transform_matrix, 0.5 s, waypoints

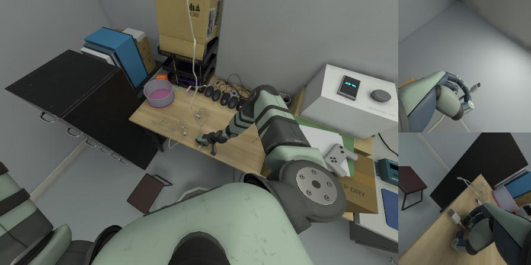R 431 -150 749, 2 3 -100, 72 69 4, 13, tips 14 21 91, 14 58 92, 5 36 62, -9 34 55. L 510 -131 1669, 7 -96 28, -99 -11 -13, 0, tips 15 -31 91, 18 -43 92, 5 -37 53, -8 -37 47. Camera 116 -23 1532, 45 -16 -88, -33 -94 0
right matrix: -0.696 0.718 0.018 0.431 0.718 0.695 0.035 -0.150 0.012 0.037 -0.999 0.749; gripper: 0.013; thumb: 0.014 0.021 0.091; index: 0.014 0.058 0.092; middle: 0.005 0.036 0.062; ring: -0.009 0.034 0.055
left matrix: -0.155 -0.986 0.065 0.510 0.270 -0.106 -0.957 -0.131 0.950 -0.131 0.282 1.669; gripper: 0.000; thumb: 0.015 -0.031 0.091; index: 0.018 -0.043 0.092; middle: 0.005 -0.037 0.053; ring: -0.008 -0.037 0.047

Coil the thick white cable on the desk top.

right matrix: -0.696 0.718 0.018 0.431 0.718 0.695 0.035 -0.150 0.012 0.037 -0.999 0.748; gripper: 0.003; thumb: 0.014 0.026 0.091; index: 0.015 0.047 0.092
left matrix: -0.155 -0.986 0.065 0.510 0.269 -0.106 -0.957 -0.131 0.951 -0.131 0.282 1.669; thumb: 0.015 -0.038 0.087; index: 0.017 -0.035 0.088; middle: 0.005 -0.038 0.053
